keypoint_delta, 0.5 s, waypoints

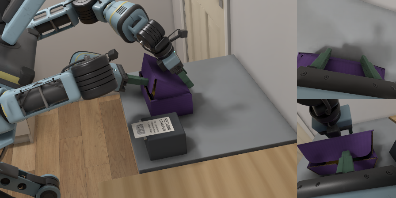R -94 748 1368, 89 39 22, 24 0 -97, 0. L 44 779 1423, 49 87 9, 19 -1 -98, 80. Base. Camera 854, -6 51 86, 99 11 0

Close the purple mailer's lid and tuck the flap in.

R508510501499499504502499495 L488507497522486509523486500 B500500500
